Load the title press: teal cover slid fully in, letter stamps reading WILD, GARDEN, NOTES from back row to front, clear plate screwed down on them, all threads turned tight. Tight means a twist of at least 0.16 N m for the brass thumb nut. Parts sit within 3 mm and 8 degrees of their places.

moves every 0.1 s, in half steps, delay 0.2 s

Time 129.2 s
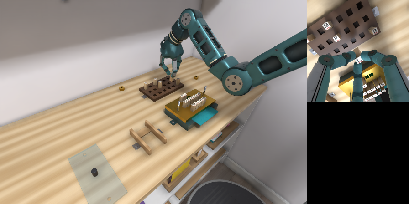C539 R523586414512599510594493466013t500486652i513507652m486508652e570560357

R554502407
R542502426
R528502449
R515502472
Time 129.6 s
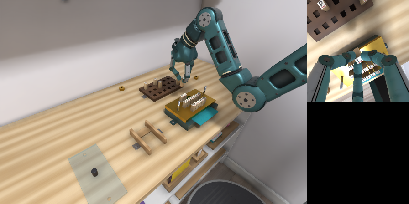C539 R535582394511599511594493466013t500486652i513507652m486508652e578568346

hold
hold
hold
hold
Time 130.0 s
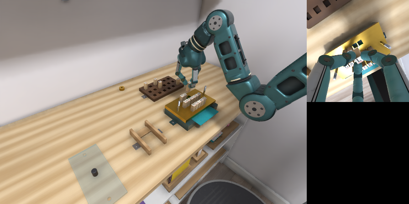C539 R538583387512599510594492466013t500486652i513507652m486508652e581570341

R501504504492504502500
R502512508486506501500
R501530506
R500546502496502501500
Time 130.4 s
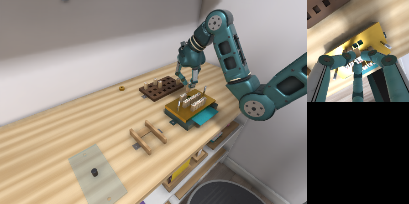C539 R538583387512599508593492465013t500486652i513507652m486508652e581570342

R500548498
R500536498
R500520500
hold
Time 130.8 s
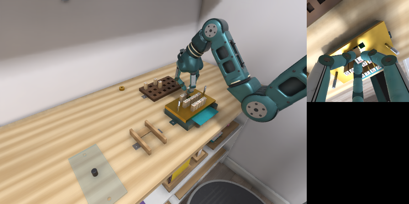C539 R539591388511599503593490464013t500486652i513507652m486508652e583571340

hold
hold
R500504500t500504498i494497497m506497497
R500506500t500501499i498499499m502499499
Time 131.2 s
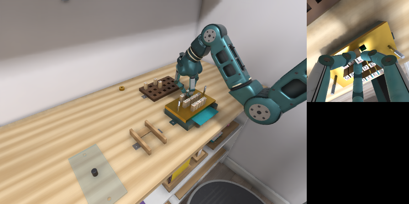C539 R539593388511599503593490464013t500486652i513507652m486508652e584572339

R500508500t500499500i501500500m499500500
R500508500t500499500i501501500m499501500
R500504500t500498500i502501500m499501500
R500496500t500498500i502501500m498501500
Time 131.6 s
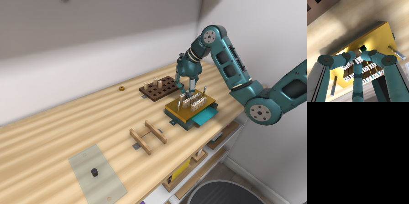C539 R539594388511599503593491464015t500485652i513508652m485508653e585572339

R500478500t500497500i503501500m498501500
R498464500500498500500t500497500
R491466506502490500500
R480480512502480500500
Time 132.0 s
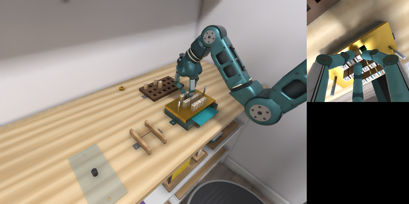C539 R539593388511599503593491464019t500483652i516509652m484509653e584572339

R460496523502460502500
R439506533504440501500
R427510542507426503500
R422512547507420503500
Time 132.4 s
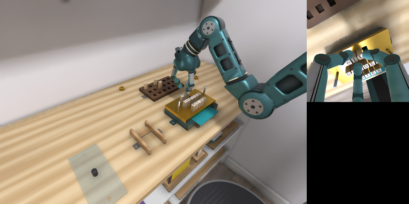C539 R536589390511599505596491474022t500481652i517510652m483510653e580569344

R422514547507418503500
R422514547507418503500
R420514547507418503500
R422512549507418505500
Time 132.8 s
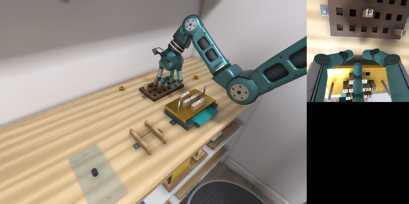C539 R518591400504599515594491533023t500481652i517510652m483510653e572563353

R426512546505424505500
R435510540505432503500
R447508531505446503500
R464510522504460501500
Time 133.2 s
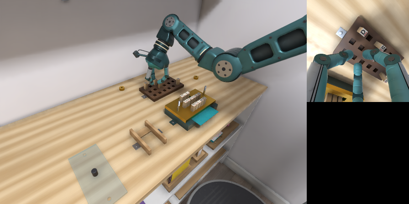C539 R502594410492598518561490579023t500481652i517510652m483510653e560549366

R482518510502478502500
R495528503
R500532500500498500500
R500526500
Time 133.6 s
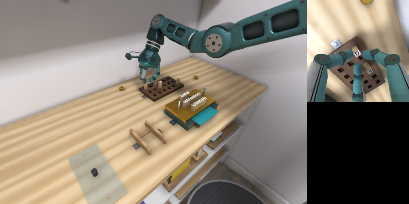C539 R494596415486598517536489593023t500481652i517510652m483510653e552535373

R500514500
hold
hold
hold
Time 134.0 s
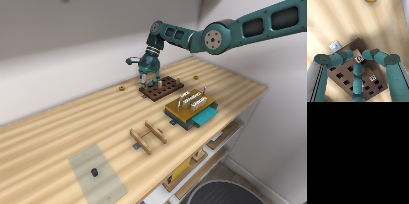C539 R493602415486598517534489593023t500481652i517510652m483510653e552534374

R500500500t500505500i496498500m504497500
Rm505497500
Rt500505500i496498500
Rt500505500i496497500m505497500
Rt500503499i497498499m504498498
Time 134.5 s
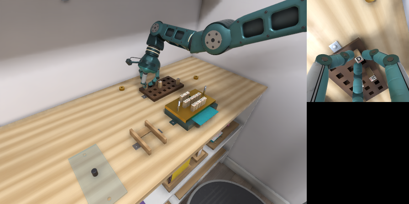C539 R493602415486598517534489593017t500484653i515509652m485509653e552534374

Rt500505497i493496496m508495495
R500494500t500506496i491495495m510494494
R500476500m509495495
R502450500500502500500i493496496
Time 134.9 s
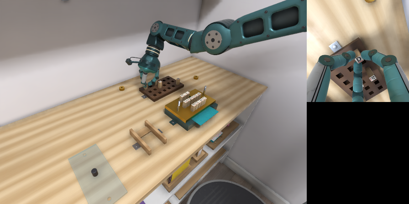C539 R493602415486597517534489593014t500485653i514508653m486508654e552534374

R507424496500506500500
R518418490500516500500
R537438480500534500500
R555464470500552500500
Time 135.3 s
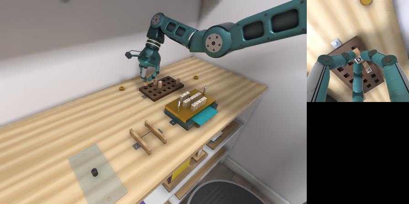C539 R494592415486597517536489593013t500486652i513508652m487508653e553536373

R575484460500570500500
R587496455500582500500
R592502452498588498500
R592502452498588498500
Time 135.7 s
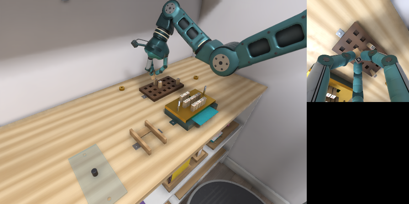C539 R504583410492597522565488575013t500486652i513508652m487508653e561550365

R592502452500588500500
R588502453500586500500
R585502456500584498500
R578500461500574498500
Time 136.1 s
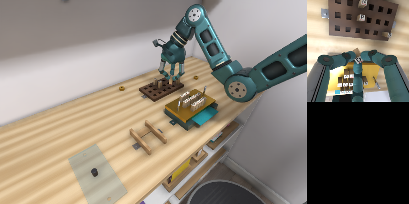C539 R524583400506597522597489523013t500486652i513508652m487508653e573564352

R557500472500554498500
R535502483500534498500
R515502493500516498500
hold
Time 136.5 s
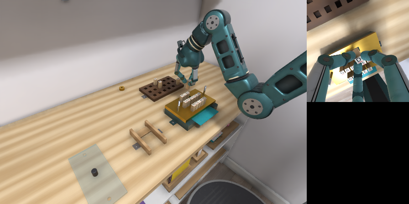C539 R540583391515598516596490473013t500486652i513508652m487508653e580570342

R500500500
hold
R500502500498500500500
R501506504491502504500
R503512505483502508500
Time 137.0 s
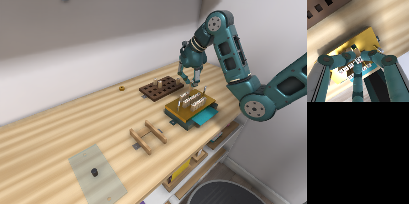C539 R542583390517598514593489466013t500486652i513508652m487508653e581570341

R503530505487502507500
R500546502
R500546498
R500534498
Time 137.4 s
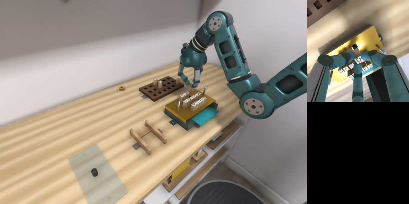C539 R542585391514599507593489466013t500486652i513508652m487508653e583570343

R500520500
hold
hold
hold
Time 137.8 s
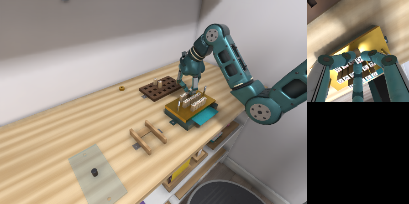C539 R542593391513599506593490465013t500486652i513507652m487508653e585572339

hold
hold
hold
Ri494496497m508494495
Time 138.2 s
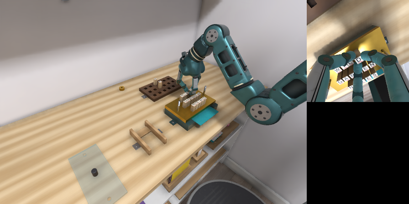C539 R542594391513599506593490466013t500486652i513507652m487508653e586572339

hold
hold
hold
Ri494496497m508494495
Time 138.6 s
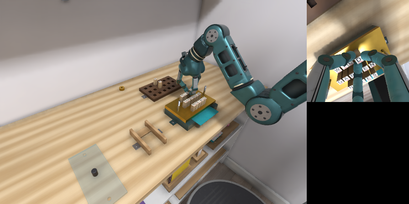C539 R542594391513599506593490466013t500486652i513508652m487508652e586572339

Rm508494495
Rm508494495
Ri494495497m508494496
Rm508494496
Ri494495497m508494496
Rm508494495
Ri494496497m508494496
R500502500t500503499i497498499m504497498
R500506500t500499500i500500501m499500500
R500508500i501501500
